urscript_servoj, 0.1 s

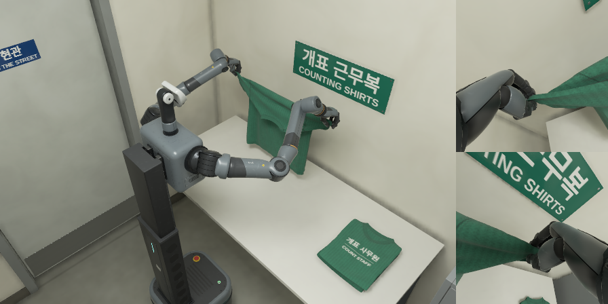R joints 59 53 -31 81 39 -77 42, 752 -339 516, 17 -4 -99, 95 -26 17, 2, tips 16 41 122, 24 58 125, 6 60 125, -13 52 121. L joints 57 52 -25 80 40 -75 33, 753 349 525, 20 4 -98, -97 -17 -20, 0, tips 16 -45 121, 25 -59 124, 6 -57 122, -13 -56 121. Torso joints 841. Base. Camera -599 -1172 1668, 48 58 -65, 75 -66 -4
servoj([1.0213, 0.9218, -0.5432, 1.4122, 0.6884, -1.3499, 0.7362]) # right
rq_move(250) # right
set_thumb([0.016, 0.041, 0.122]) # right
set_index([0.024, 0.058, 0.125]) # right
set_middle([0.006, 0.060, 0.125]) # right
set_ring([-0.013, 0.052, 0.121]) # right
servoj([0.9866, 0.9060, -0.4448, 1.4036, 0.7031, -1.3125, 0.5796]) # left
rq_move(255) # left
set_thumb([0.016, -0.045, 0.121]) # left
set_index([0.025, -0.059, 0.124]) # left
set_middle([0.006, -0.057, 0.122]) # left
set_ring([-0.013, -0.056, 0.121]) # left
set_torso([0.841])
set_base([0.000, 0.000, 0.0000])

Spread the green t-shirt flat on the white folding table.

servoj([1.1378, 0.8475, -0.5886, 1.2142, 0.6685, -1.2750, 0.6808]) # right
rq_move(255) # right
set_thumb([0.021, 0.065, 0.111]) # right
set_index([0.024, 0.041, 0.117]) # right
set_middle([0.006, 0.051, 0.121]) # right
servoj([1.1151, 0.8381, -0.4965, 1.2055, 0.6795, -1.2449, 0.5315]) # left
set_thumb([0.021, -0.064, 0.111]) # left
set_index([0.024, -0.044, 0.118]) # left
set_middle([0.006, -0.053, 0.121]) # left
set_ring([-0.014, -0.056, 0.121]) # left
